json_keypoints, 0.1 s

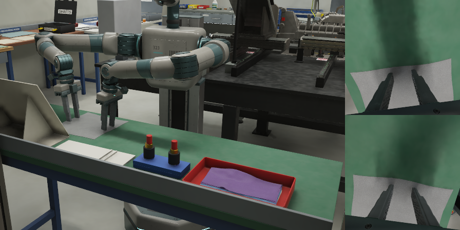R 420 -370 19, 2 12 -99, -98 17 0, 45. L 457 -166 19, -2 -12 -99, 98 -18 0, 45. Base. Camera 1869 614 645, -89 -30 -34, -32 95 1
{"right": {"points": [418.0, -384.0, 138.5, 452.4, -375.5, 19.3, 388.6, -364.3, 19.3]}, "left": {"points": [460.1, -151.4, 138.2, 489.0, -171.7, 19.0, 425.3, -160.2, 19.2]}, "base": [0.0, 0.0, 0.000]}

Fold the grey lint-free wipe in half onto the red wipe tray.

{"right": {"points": [418.4, -383.5, 133.3, 452.8, -375.0, 14.2, 389.1, -363.8, 14.1]}, "left": {"points": [460.4, -150.5, 133.2, 489.5, -171.2, 14.1, 425.8, -159.6, 14.1]}, "base": [0.0, -0.1, 0.000]}
